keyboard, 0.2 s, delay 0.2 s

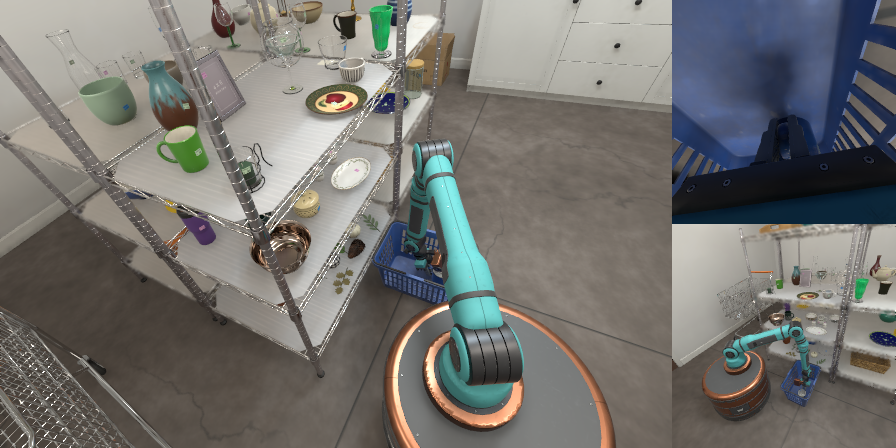R 317 1403 935, 34 93 -17, 43 0 90, 13. Camera 1450, -8 73 68, 99 11 0

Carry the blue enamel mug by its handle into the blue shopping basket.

> x13
